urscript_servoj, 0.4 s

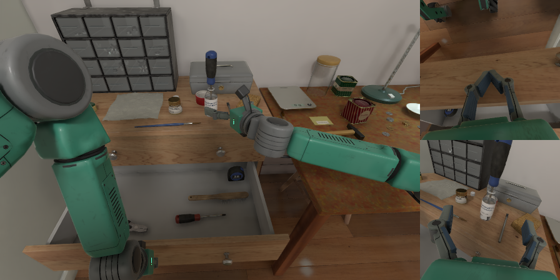R joints 64 34 103 107 -5 49 77, 655 -82 427, 91 37 -16, 38 -93 0, 116. L joints 103 -11 15 125 22 40 -2, 325 159 111, 27 -3 -96, -7 100 -5, 0. Torso joints 226. Base. Camera 128 -6 745, 75 -4 -66, -5 -100 0
servoj([1.1217, 0.5944, 1.7931, 1.8691, -0.0948, 0.8622, 1.3419]) # right
rq_move(1) # right
servoj([1.8050, -0.1965, 0.2649, 2.1845, 0.3755, 0.6989, -0.0299]) # left
rq_move(255) # left
set_torso([0.226])
set_base([0.000, 0.000, 0.0000])

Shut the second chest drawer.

servoj([1.8069, -0.1943, 0.2630, 2.1818, 0.3747, 0.6931, -0.0317]) # left
rq_move(254) # left
set_base([0.000, 0.000, -0.0001])
